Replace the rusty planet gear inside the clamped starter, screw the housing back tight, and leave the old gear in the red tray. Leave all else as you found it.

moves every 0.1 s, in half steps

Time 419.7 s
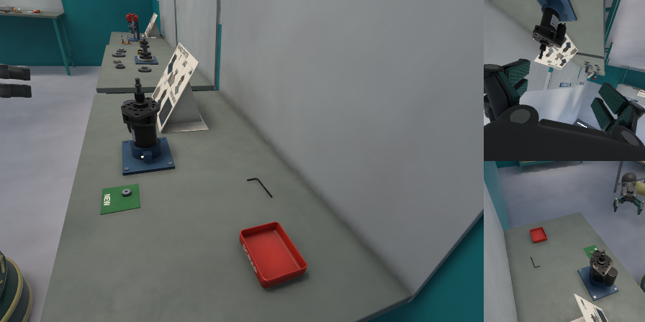C533 R392540368520532593402502520112e335578218

R499500501
B505500500
B518500500
B533500500
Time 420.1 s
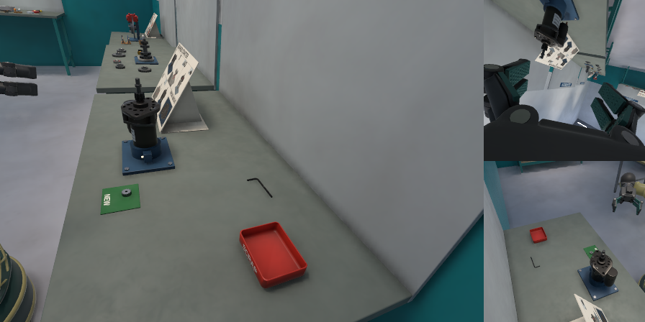C533 R396540370520532593402502520112e338578220

B541500500
B540500500
B531500500
R496496499 B516500500
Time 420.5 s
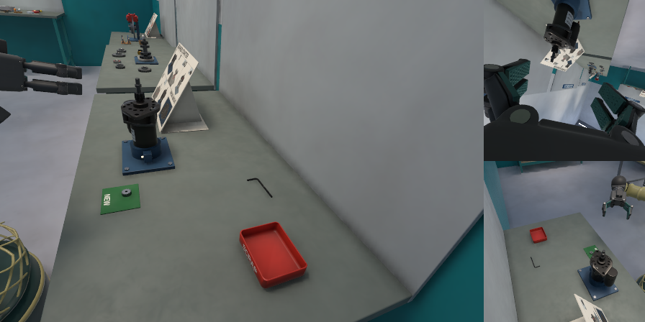C533 R410541378520532593402502520112e352578228

hold
hold
hold
hold
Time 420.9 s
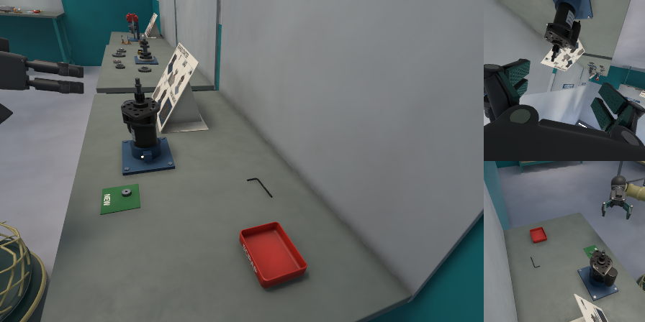C533 R409540378520532593402502520112e353578229

hold
hold
hold
hold
R519482503506504490460e497484495
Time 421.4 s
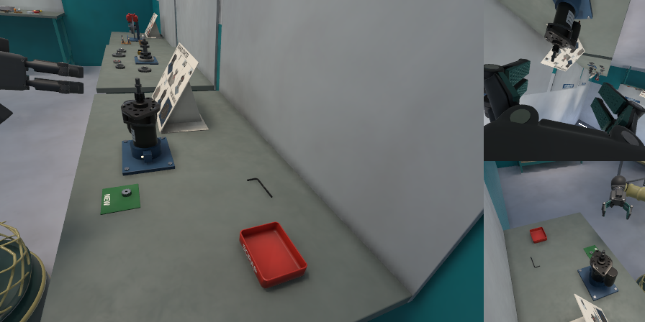C533 R409540378520532593402502520112e353578229

R541462505513510479460e495464490
R564450506515514468460e502458494
R582444504514518457460e513464503
R596442500511520448480e517460505
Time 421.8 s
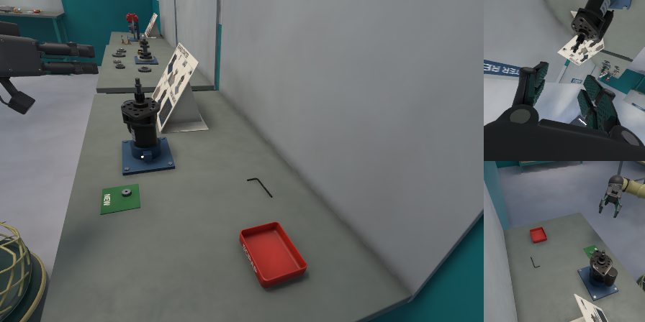C533 R420532379531519593406518528065e354570228

R605442497505520443500e522456506
R605444499499520438500
R605448502496518432500
R600456508490514430500
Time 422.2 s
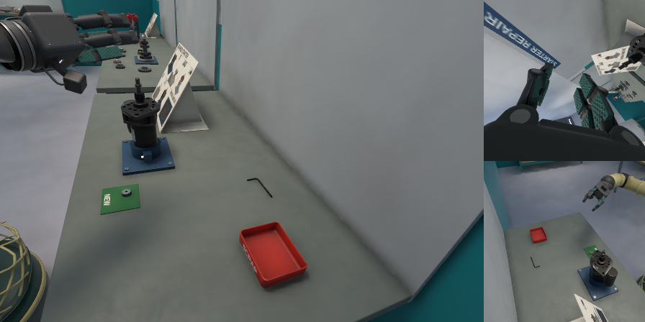C533 R445518379549497587431560541050e360558230

R587466510485512436500
R557478508487508454500
R526490504494504476500
R513496498495502488500
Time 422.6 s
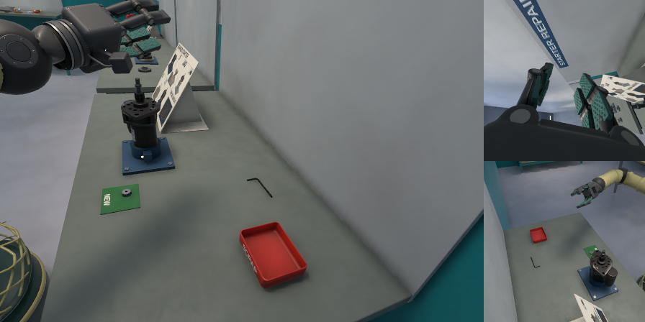C533 R458513382550487586457582538050e365548234

R510498501495502490500
R512496505496502489500
R512498505496500489500
R512498505497500492500e503480505
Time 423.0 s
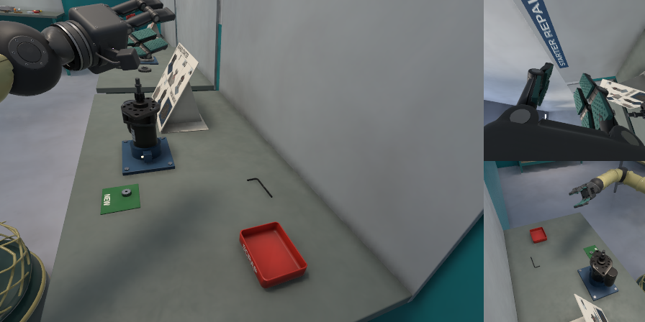C533 R461513383550485585465587535050e367546235

R509496508497500492500e505466507
R508496509495500490500e500456506
R507498504495500490500e498454506
R510496501495500490500e497464503
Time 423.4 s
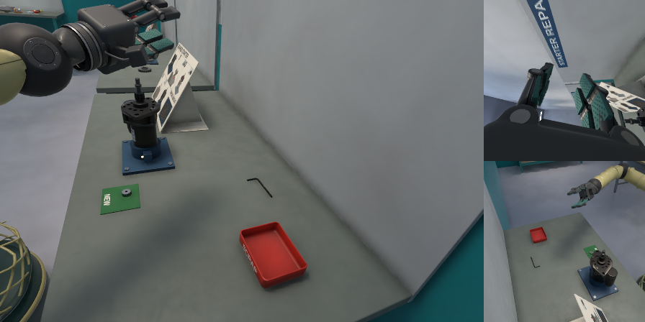C533 R463513384548485586471590533050e367537236

R510498501495502490500e500480503
R512500505495502490500e505484507
R519500514489498477500e511464515
R537506530476496455500e525424538
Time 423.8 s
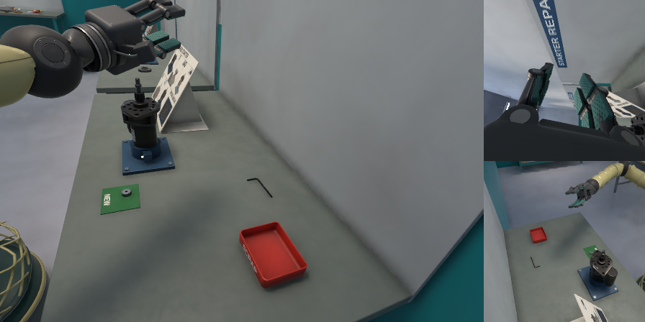C533 R466512385547484587481594528050e368531238

R547520544465492443500e535400557
R546536551461488441500e538400569
R539546553460486443500e541408577
R536558550457482446500
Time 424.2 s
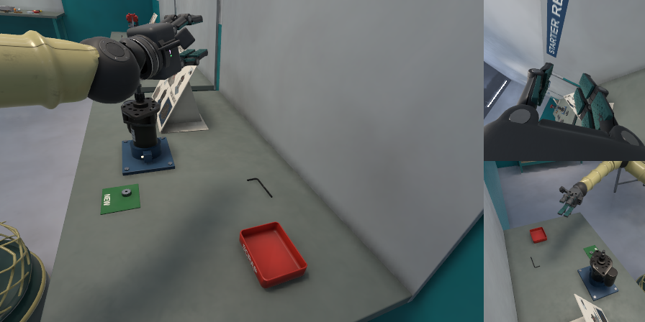C533 R476519395533491594523597501050e376510253

R535572547454480449500
R532582545453476450500
R529588539450474453500
R529596534448472456500
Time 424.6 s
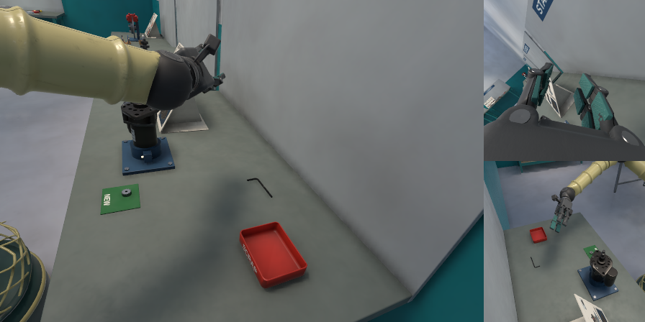C533 R484537405516516597560577477050e386495274

R530600527448470459500
R531604519447468464500e537458621
R532606509445468465500e533462626
R533604502444466467500
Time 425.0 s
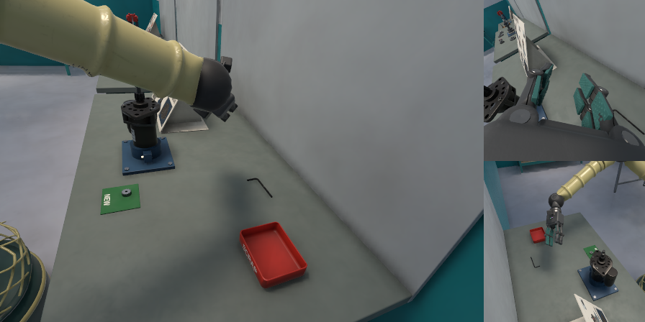C533 R491561409503550586585544471050e394487299

R535600494443466471500
R537598485442466475500
R540592479439466475500
R542582476439466475500
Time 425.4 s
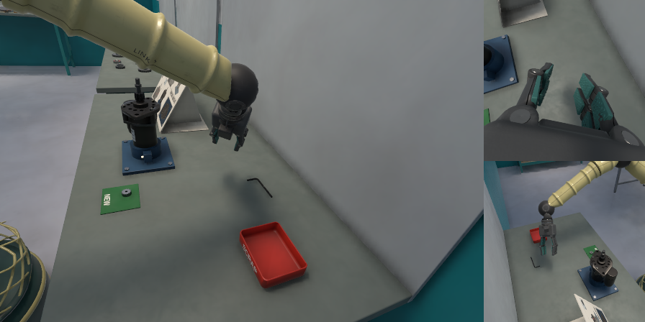C533 R499583406497582557597516484050e401487326

R545572473439466478500
R546562472439466481500
R549552472435466483500
R551538476435468483500
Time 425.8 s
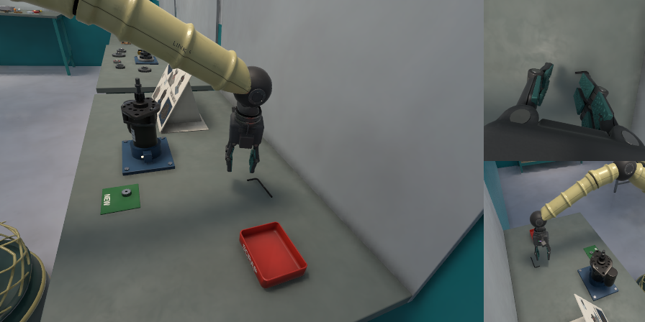C533 R510597400500599515600499508050e405493354

R553524483434470481500
R552512490434470481500
R547504499437472484500
R540498506443478486500
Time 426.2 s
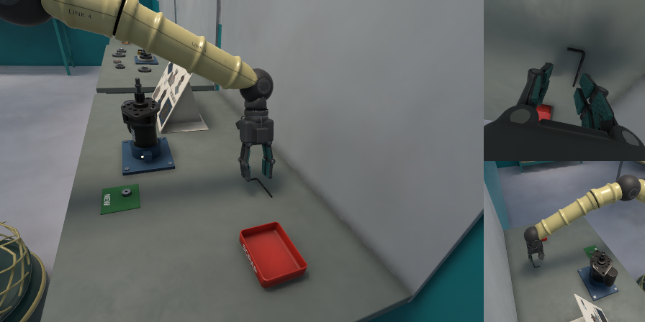C533 R519601397512596474595496530050e405506380

R529500512454484489500
R518506513468488491500
R510508506481494494500
R504504501493498496500
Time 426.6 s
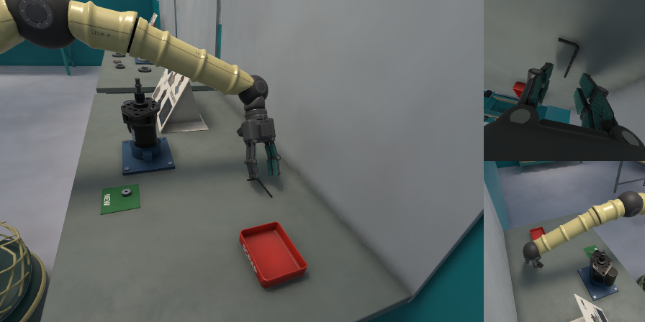C533 R525602400522583449591501541050e404516393

hold
hold
R499498501
hold
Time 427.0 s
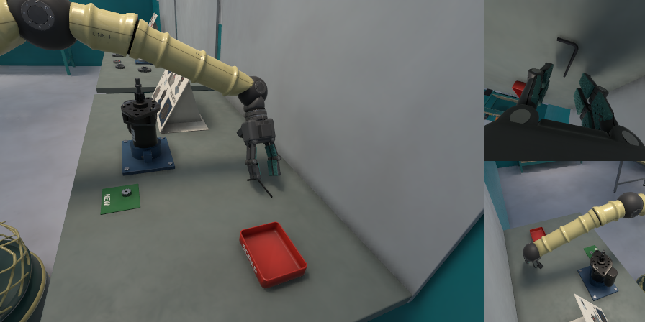C533 R525602400523582448591500541050e404517394

R500500500
hold
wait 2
R501512501500500500467
R504524501
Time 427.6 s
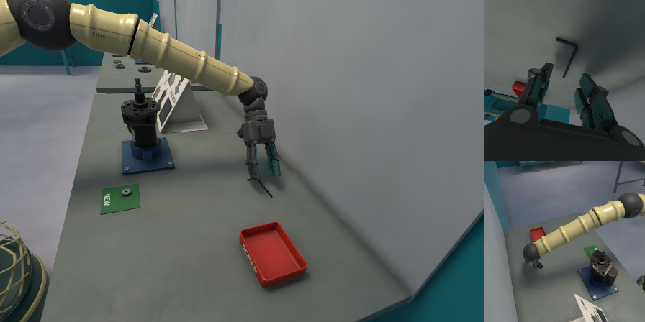C533 R526603400524582448591500541047e404518394

R504526498
R501518499
R500510500
R499508501
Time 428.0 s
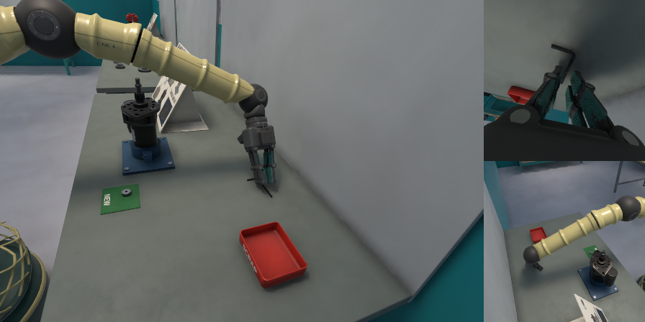C533 R526608400523582448591500541017e405521394

R500512500
R500510500
hold
R500508500
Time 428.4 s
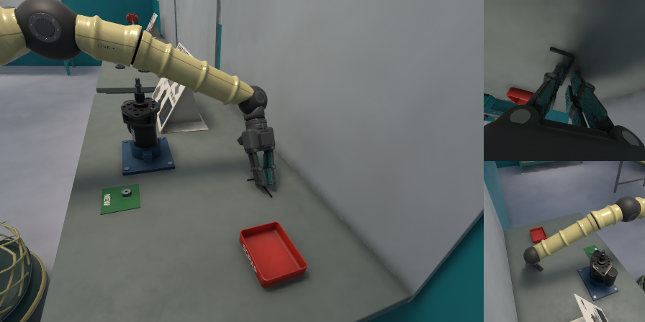C533 R526609400524582448591500541017e405522394

hold
hold
R500506500500500500483
hold
hold
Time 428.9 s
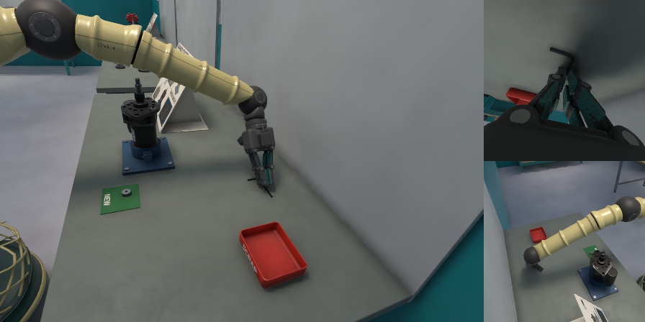C533 R526609400524582448591499541008e405522394

R499506499
hold
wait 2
Re508500485
R499506499499500501500e511500472
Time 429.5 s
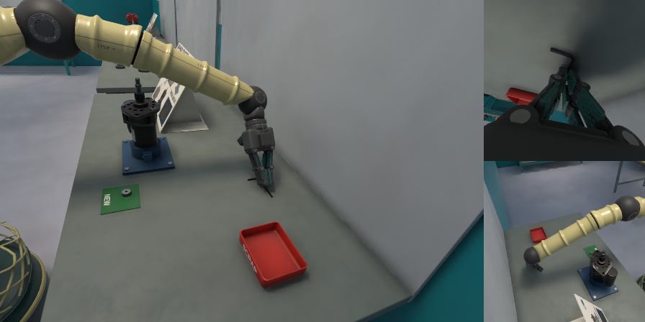C533 R526609400524582448591499541005e405521393

Re513500464
Re515502462
R497508500e515502462
Re513504461
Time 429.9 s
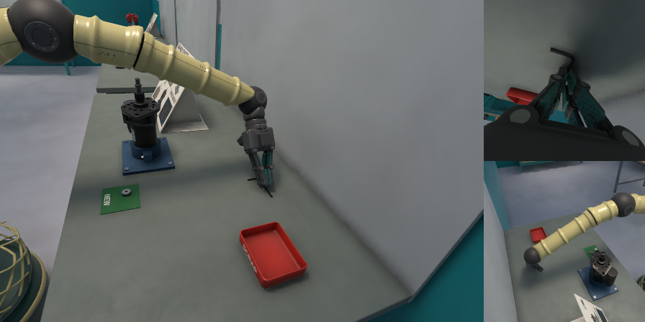C533 R526609400524582448591499541005e408521385

Re515508462
Re515512462
Re515514462
Re515516465
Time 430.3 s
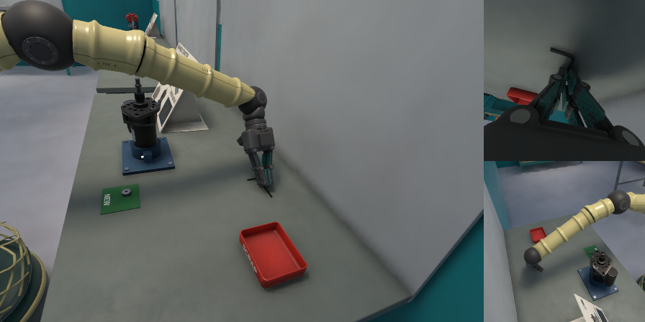C533 R526609400524582448591500541005e411522378

R493496502e508500473
R483474507501502501500e499476483
R470450516507516504500e494470489
R455436524517536505500
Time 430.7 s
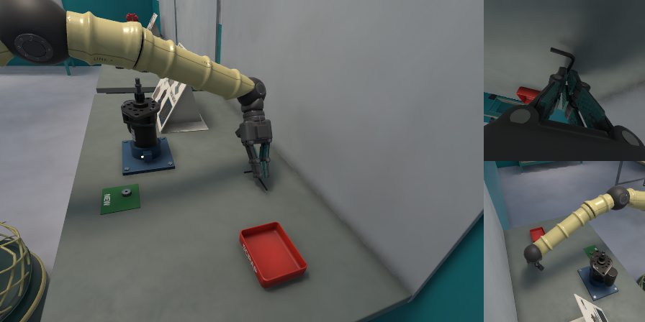C533 R522602402519584449594499533005e412519373

R444440530524552506500
R442444532529560507500
R440444535531562504500
R438446533533564499500
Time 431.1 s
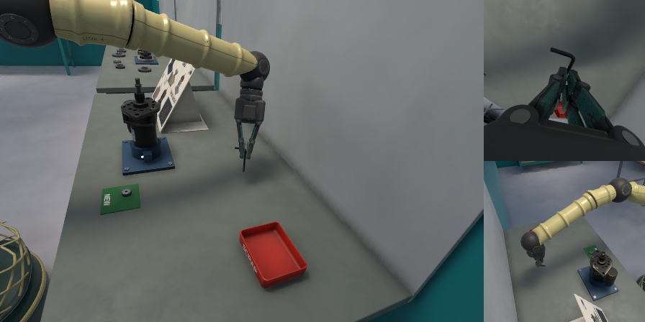C533 R509590409498594466599499490005e410511369

R437448532531564495500
R440450532531562492500
R440452535529564488500e474422426
R441454533527564484500
